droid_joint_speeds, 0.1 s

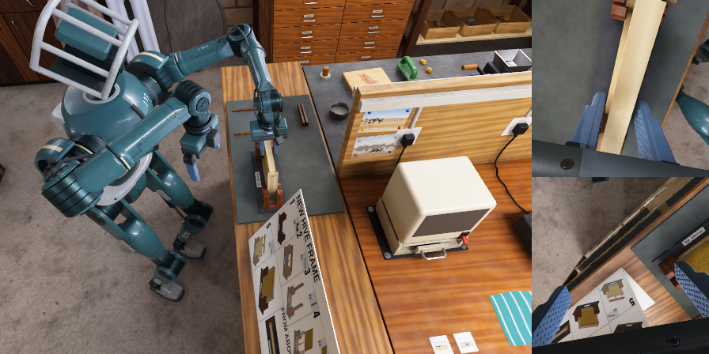R joints 133 26 -99 95 -51 98 -112, 389 -80 334, 0 0 -100, 0 100 0, 110. L joints 112 33 -105 93 -72 87 -5, 484 143 175, 0 1 -100, -88 -47 0, 31. Torso joints 403. Base. Camera 745 -588 1045, -21 57 -79, 94 35 0

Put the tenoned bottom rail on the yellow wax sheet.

[0.00, 0.00, 0.00, 0.00, 0.00, 0.00, 0.00, 0.00, 0.05, 0.05, 0.07, 0.00, 0.06, 0.03, -0.03, 0.36, 0.000, 0.000, 0.000, 0.00]
